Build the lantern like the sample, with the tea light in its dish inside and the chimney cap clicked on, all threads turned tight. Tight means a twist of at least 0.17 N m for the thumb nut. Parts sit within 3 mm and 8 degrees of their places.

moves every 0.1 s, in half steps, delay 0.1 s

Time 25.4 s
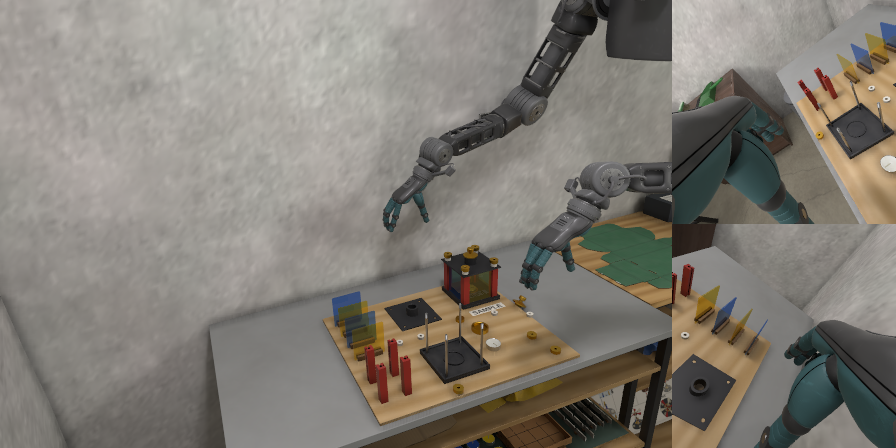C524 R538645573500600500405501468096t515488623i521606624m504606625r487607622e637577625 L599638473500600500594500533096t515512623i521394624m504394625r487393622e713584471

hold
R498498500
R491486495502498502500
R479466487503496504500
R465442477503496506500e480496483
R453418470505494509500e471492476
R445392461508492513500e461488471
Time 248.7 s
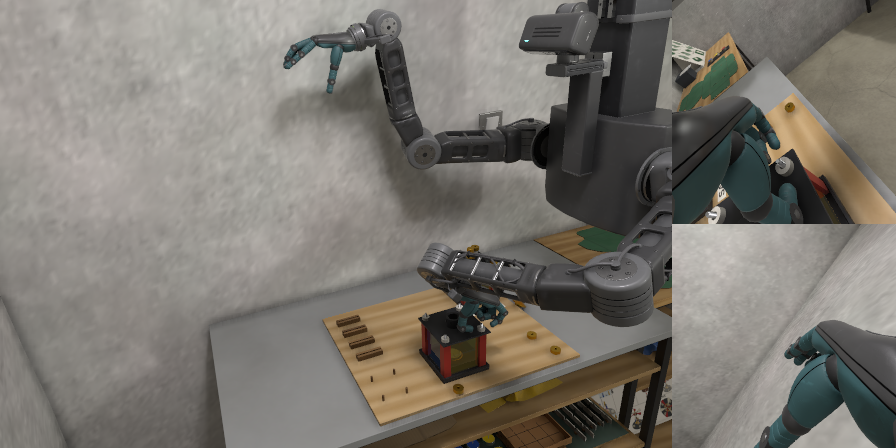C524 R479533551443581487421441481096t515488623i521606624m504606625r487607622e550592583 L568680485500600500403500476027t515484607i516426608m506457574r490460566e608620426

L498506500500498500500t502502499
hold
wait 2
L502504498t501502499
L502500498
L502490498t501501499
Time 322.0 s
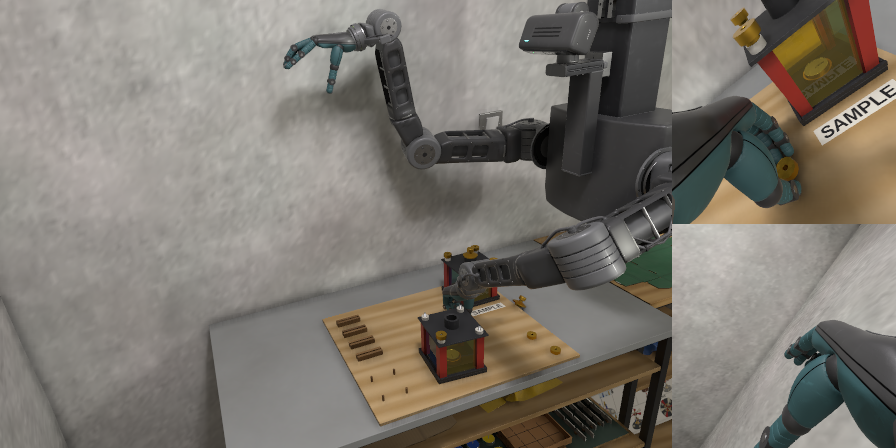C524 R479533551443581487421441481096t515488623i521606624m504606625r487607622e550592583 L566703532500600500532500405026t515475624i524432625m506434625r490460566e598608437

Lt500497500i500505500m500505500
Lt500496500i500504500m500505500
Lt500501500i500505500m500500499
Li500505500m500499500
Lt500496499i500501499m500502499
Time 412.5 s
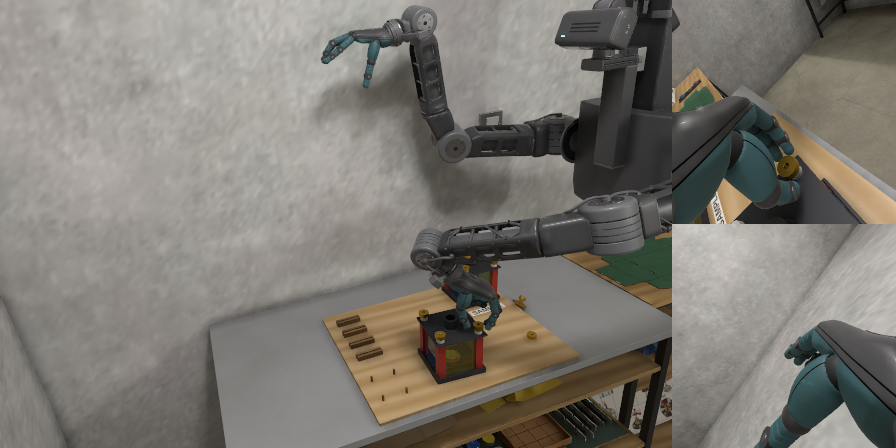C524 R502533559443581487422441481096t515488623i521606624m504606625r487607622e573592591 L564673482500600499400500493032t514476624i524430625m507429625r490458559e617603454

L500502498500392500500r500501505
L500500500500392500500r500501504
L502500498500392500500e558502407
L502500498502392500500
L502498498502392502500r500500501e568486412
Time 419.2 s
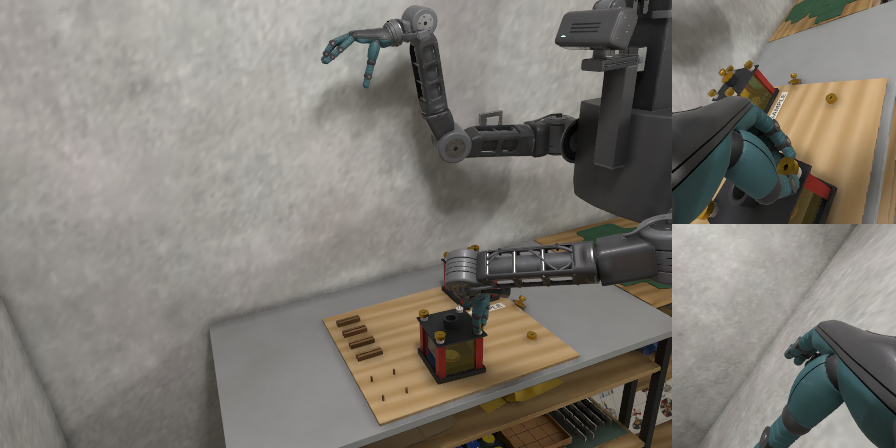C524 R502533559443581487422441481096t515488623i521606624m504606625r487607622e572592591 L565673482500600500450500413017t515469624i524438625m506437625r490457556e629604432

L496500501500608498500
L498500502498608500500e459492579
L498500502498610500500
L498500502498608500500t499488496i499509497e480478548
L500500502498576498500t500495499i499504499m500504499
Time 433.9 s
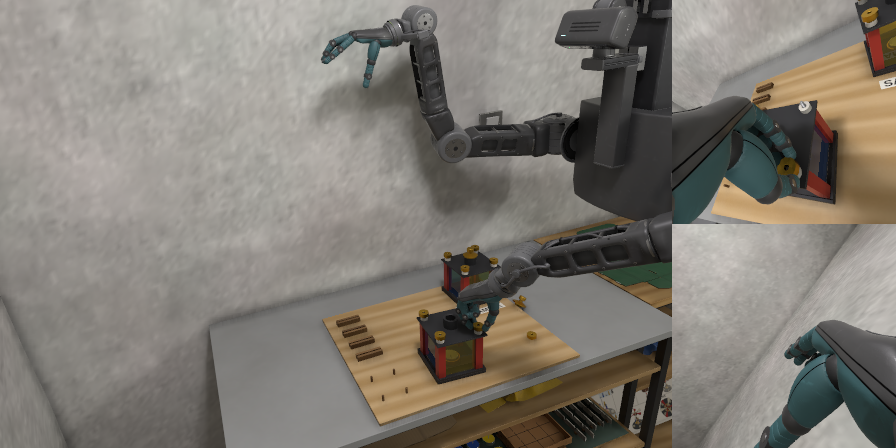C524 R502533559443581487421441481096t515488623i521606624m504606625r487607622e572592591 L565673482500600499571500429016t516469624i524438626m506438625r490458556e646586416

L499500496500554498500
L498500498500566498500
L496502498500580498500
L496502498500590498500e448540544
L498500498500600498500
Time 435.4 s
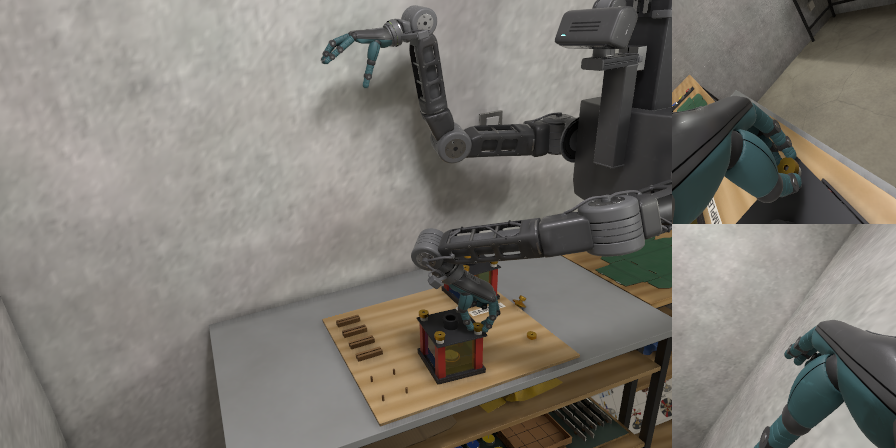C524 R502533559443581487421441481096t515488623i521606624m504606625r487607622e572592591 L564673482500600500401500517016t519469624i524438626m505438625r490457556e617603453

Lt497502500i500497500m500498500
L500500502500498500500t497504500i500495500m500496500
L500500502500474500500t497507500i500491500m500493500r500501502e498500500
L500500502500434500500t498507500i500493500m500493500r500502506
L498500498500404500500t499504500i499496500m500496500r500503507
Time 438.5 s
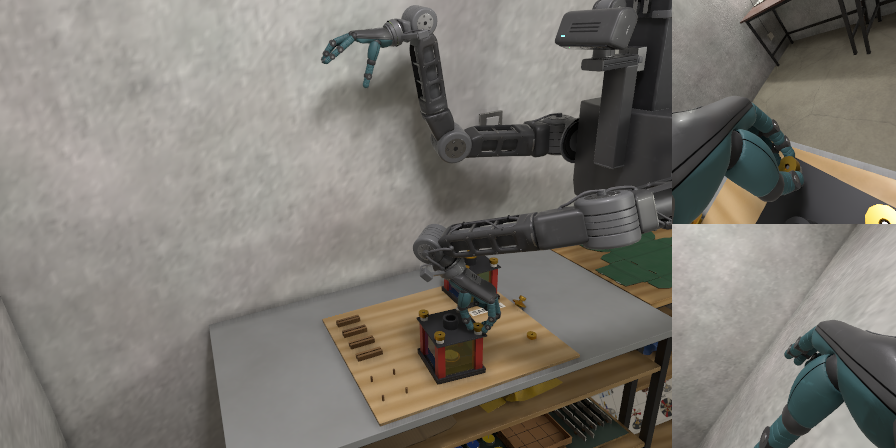C524 R502533559443581487422441481096t515488623i521606624m504606625r487607622e572592591 L565673482501600500407501537015t521468624i523437626m505440624r490458557e616600456

Lt496481493i499514495m500506497r500499500
L500500498500498500500t498493498i500505499m500503499r500499500
Lt500501500i500499500m499499500r500500501
L498500498500496500500t500503500i499497500m500497500r500501500
L498500498500492500500t499505500i499495500m500495500
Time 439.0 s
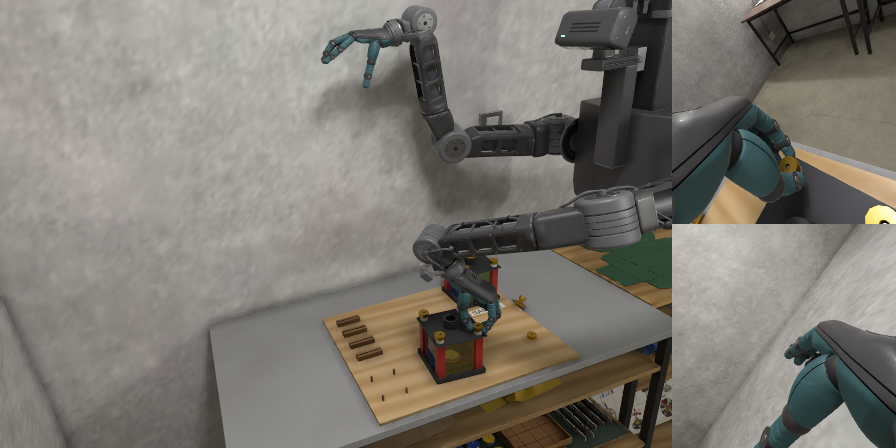C524 R502533559443581487422441481096t515488623i521606624m504606625r487607622e572592591 L565673482501600500407501536018t522470624i524435626m505439624r490458557e616601456

L498500498500466500500t496508500i500493499m501491500r500502504
L498500498500438500500t495506500i500495499m501491500r500501505
L498500498500424500500t495503500i501498500m501494501r500500507
L500500498500422502500m501499501r500500506e512506467
L500500498500422500500m500501501
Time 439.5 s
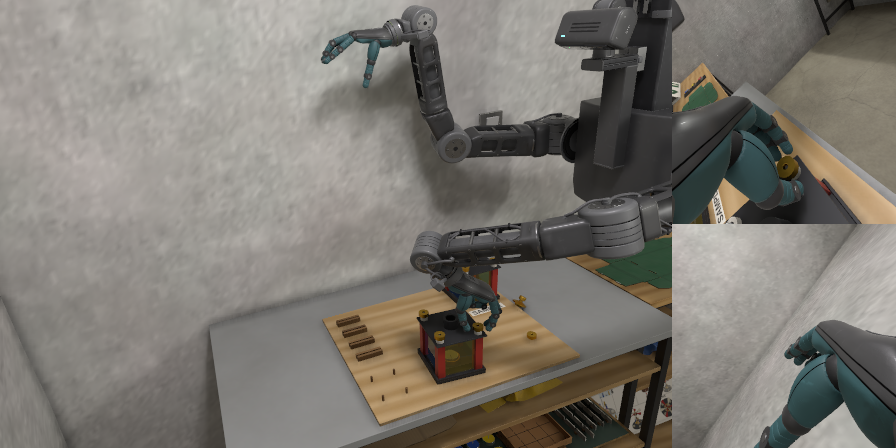C524 R502533559443581487422441481096t515488623i521606624m504606625r487607622e572592591 L564673482501600500400501491033t516477624i523429625m506429625r490459562e617604454

L500498498500428500500m500501500
L500500500500454500500
L500500500500482500500t499500500
L500500502
hold
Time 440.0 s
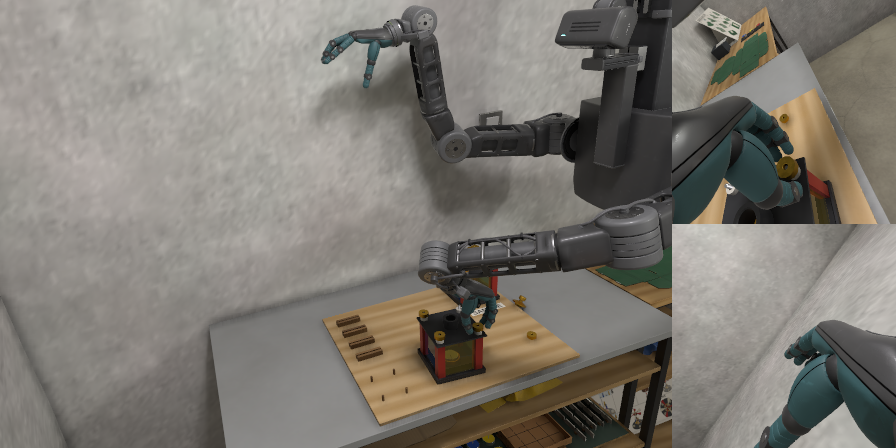C524 R502533559443581487421441481096t515488623i521606624m504606625r487607622e572592591 L564673481501600499413500451033t515477624i524429626m506430625r490460566e621605446

hold
L500500500
L500500502t500495500i500506500m500505500
hold
Li500507499m500505500
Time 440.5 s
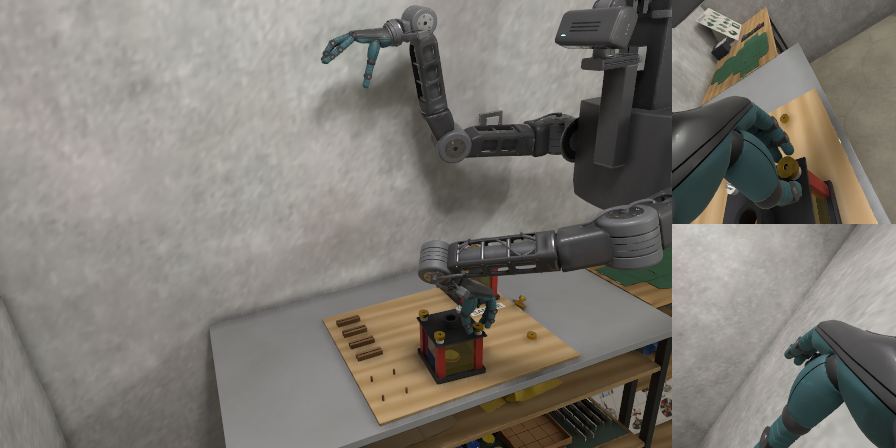C524 R502533559443581487422441481096t515488623i521606624m504606625r487607622e572592591 L564673482501600500413500451028t515475624i524432626m506432625r490460566e621605445

Lt500496500i500507499m500505500
Lt500496500i500504500m500505500
Lt500496500i499500500m500505500
L498500500t500496499i499503499m500502499
Lt501486496i498508497m500506497r500500498
L500502500500508500500t502481493i498512496m499509495r500500497
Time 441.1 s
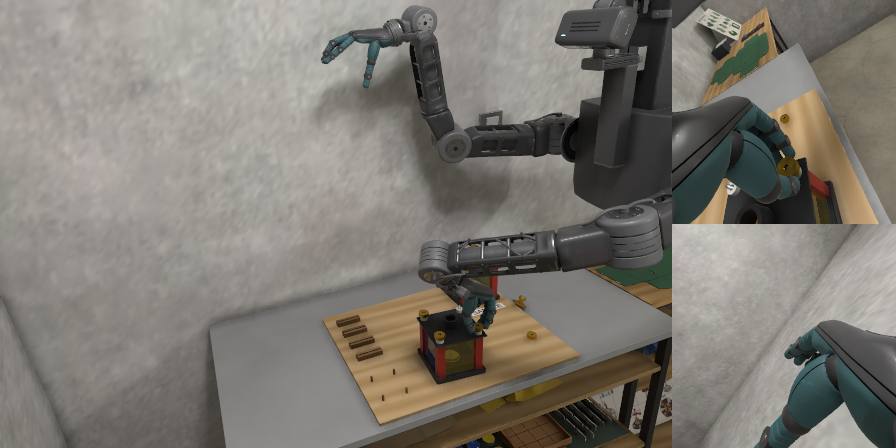C524 R502533559443581487422441481096t515488623i521606624m504606625r487607622e572592591 L564673482501600500413501451019t515470624i524436626m506437626r490460566e621605446

L500500500500544500500t502482494
L500500500500584500500t502482494i499512497m500510496r500500497e475488551
L500500502500604500500t501481493i499513496r500500497
L500498500500602500500t497478492i498515495m500509497
L499498496500566498500t494476491i497517494m500509496r500500497e493482519
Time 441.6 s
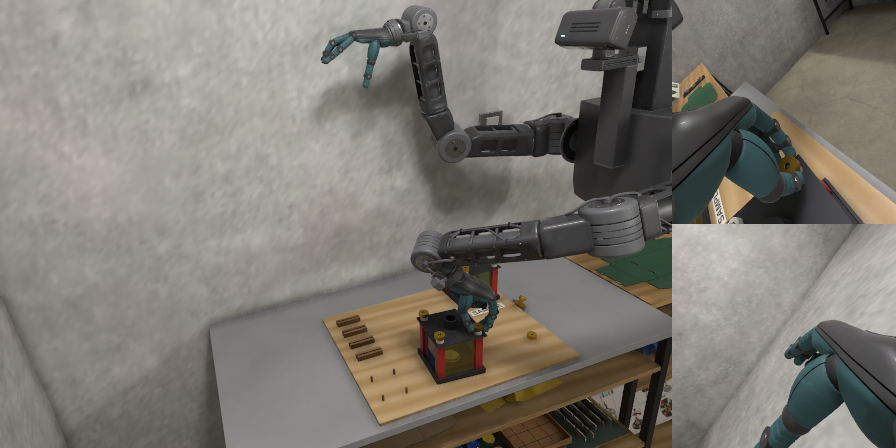C524 R502533559443581487422441481096t515488623i521606624m504606625r487607622e573592591 L564674482500600500400500508015t521469624i525436626m506440624r490459561e617603453

L499500496500526498500t494478492i497516495m500506498
Lt494476491i497518494r500499497
Lt494475490i497519493m500506497
Lt496481493i497515495m500504498
Lt498494498i499505499m500502499r500501501
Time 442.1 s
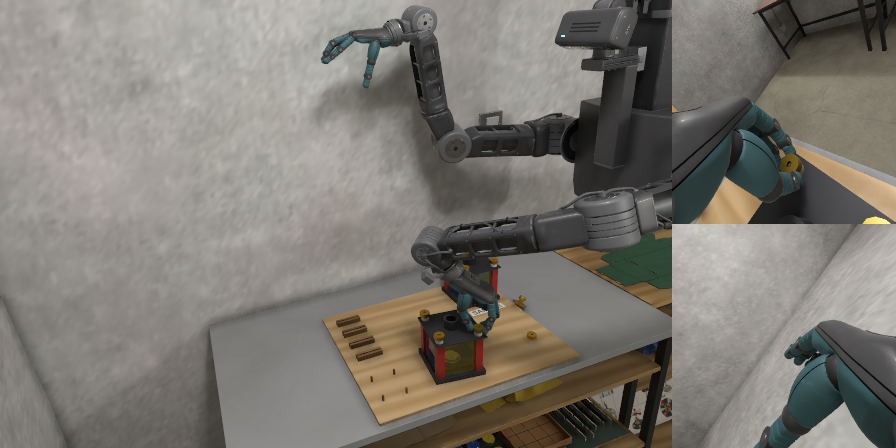C524 R502533559443581487422441481096t515488623i521606624m504606625r487607622e573592591 L564673482501600500404501528014t520468624i525435626m505442624r490459557e616601456

L500500500500498500500t500501500i500499500m500499500
Lt500504500i500497500m500497500
L500500500500490500500t499505500i500495500m500495500
L500498498500458502500t497508500i499494499m501488500r500500504
L499498496500422502500t496505500i499496499m501488501r500500505
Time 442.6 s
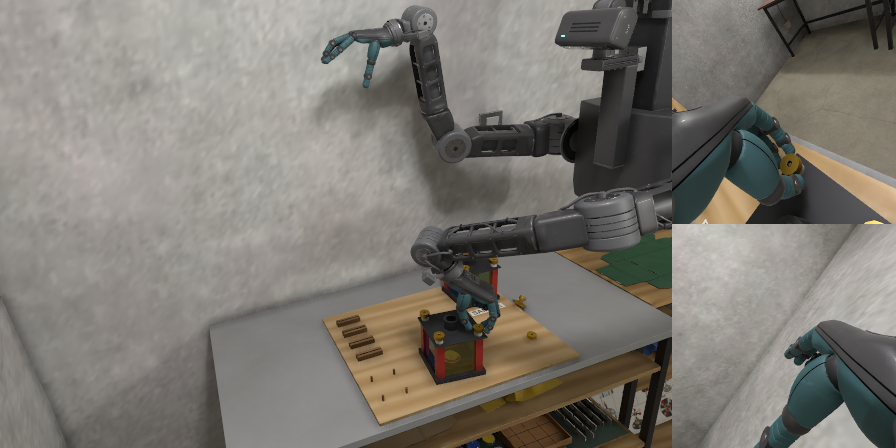C524 R502533559443581487422441481096t515488623i521606624m504606625r487607622e572592591 L564673482501600500402501521023t520472624i525431626m505438624r490460558e616602456

L499500494500404500500i499499499m501493501r500500506e517514460
L501500496500406500500r500500504
L500498498500440500500t498500500i500501500r500500503
Li500501500
hold
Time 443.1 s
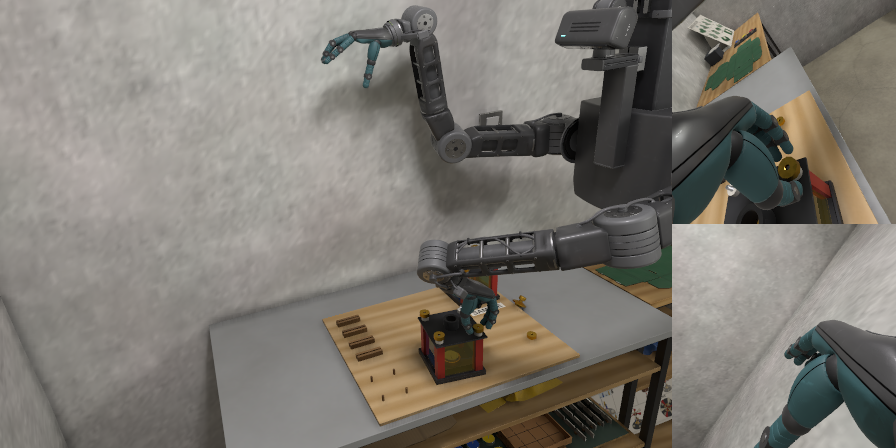C524 R502533559443581487421441481096t515488623i521606624m504606625r487607622e572592591 L564673481501600500411500455033t516477624i524429625m506429625r490460565e620605446

L500500502500500500500
hold
hold
hold
L498500498
L499500496
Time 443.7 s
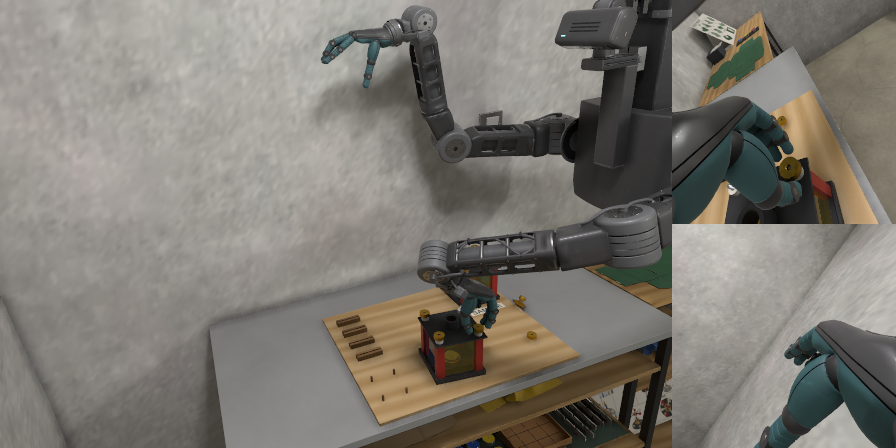C524 R502533559443581487422441481096t515488623i521606624m504606625r487607622e572592591 L564673481501600500411501455032t515477624i524429625m506429625r490460566e620605446

hold
L500500498
Lt500496500i500504500m500505500
hold
Li500505500
Lt500497500i500505500m500505500
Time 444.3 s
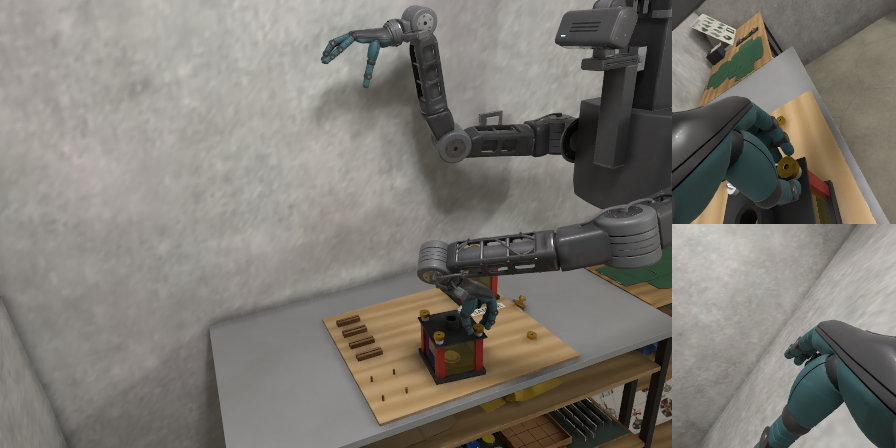C524 R502533559443581487422441481096t515488623i521606624m504606625r487607622e572592591 L564673480501600500411501455026t515474624i524432625m506433625r490460566e620605446

Li500505500
Lt500497500i500505500m500505500
Lt500497501i500499500m500499500
Lt500501501i499501500m500501500
Lt501491498i499506498m500505498r500500499
Lt502481493i498512496m500511495r500500497
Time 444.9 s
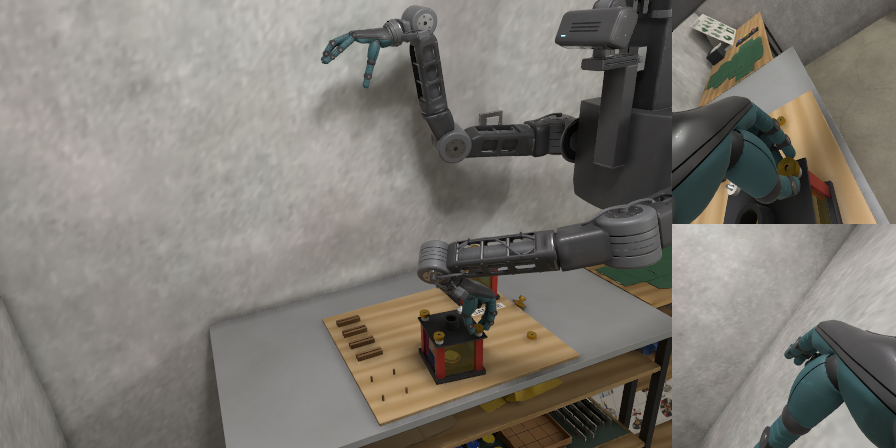C524 R502533559443581487422441481096t515488623i521606624m504606625r487607622e572592591 L564673480501600500411501455020t515471625i524435626m506436626r490460566e620605446

Lt503473489i498516494m499515493
Lm499513494r500500497
L500500500500522500500i497515495m499514494r500500497
L500500500500562500500e483488538
L500502502500592500500r500500497
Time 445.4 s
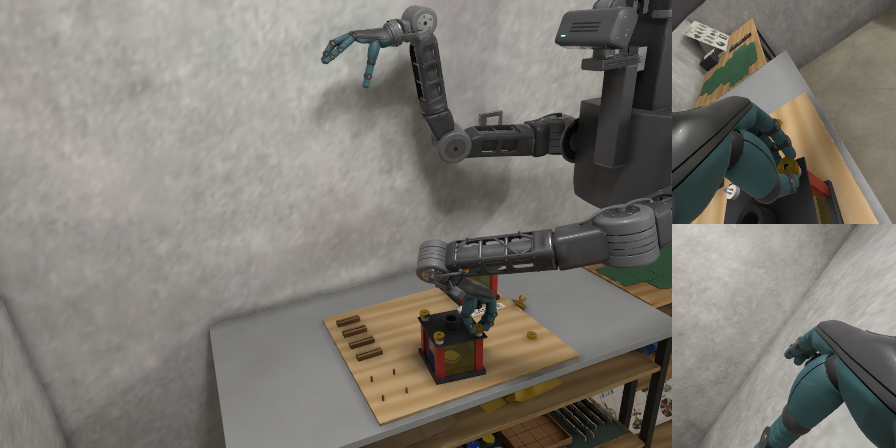C524 R502533559443581487422441481096t515488623i521606624m504606625r487607622e572592591 L564673480501600500406501465015t516468624i524438625m505439625r490460561e620605447

L500502500500604500500
L500500498500582500500t496475490i498518494m501510496r500499497
L499500496500542500500t492476490
Lt488476490m501507497r500499498
L498500498498502500500
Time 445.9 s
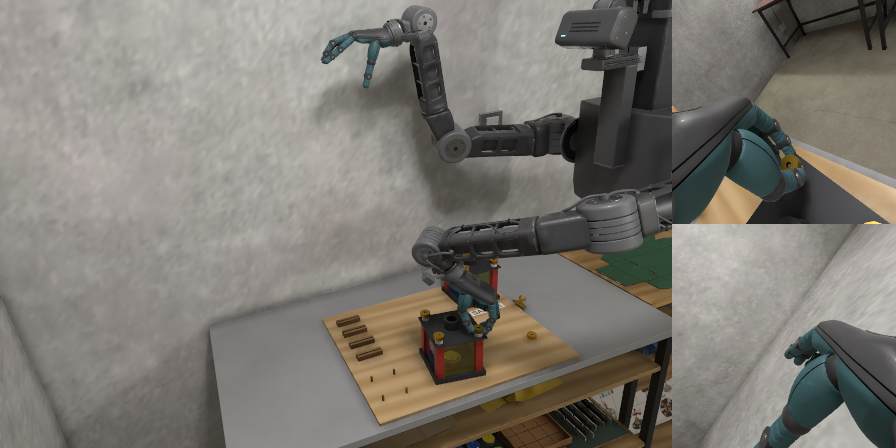C524 R502533559443581487422441481096t515488623i521606624m504606625r487607622e572592591 L564673481501600500404501528013t523467623i525436626m505443624r490459558e616602455

Lt491476490m500506497r500499499
L500500498500500500500
Lt496488496i498510497m500503499
L500500498500498500500t501500500i500500501m501500500r500501500
Lt501502500i500498500m500498500
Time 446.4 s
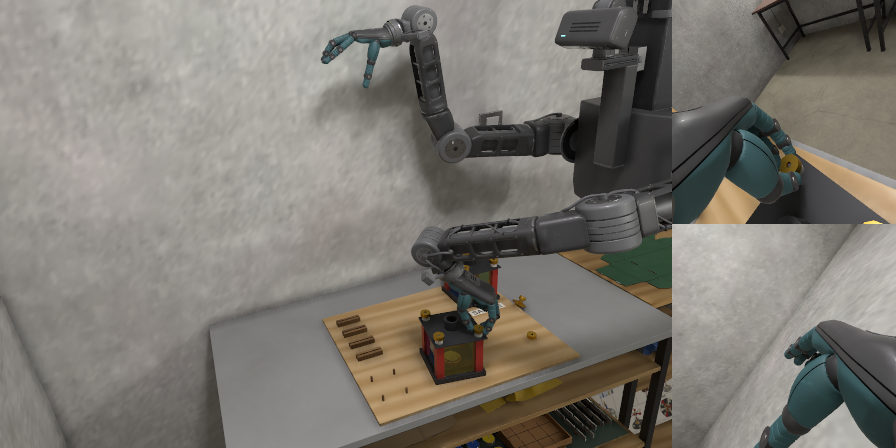C524 R502533559443581487422441481096t515488623i521606624m504606625r487607622e572592591 L564673481501600500404501528015t519468624i525435626m505442624r490458556e616602455

L498500498500498500500t500504500i500496500m500496500
L498500498500496500500t498509500i499492499m500488501r500501503
Lt497509500i499492499m501485501r500501505e500492502
L500494500t497506500i499496499m501488500r500501506
L500482502t497502500i500500499m501496500r500500506
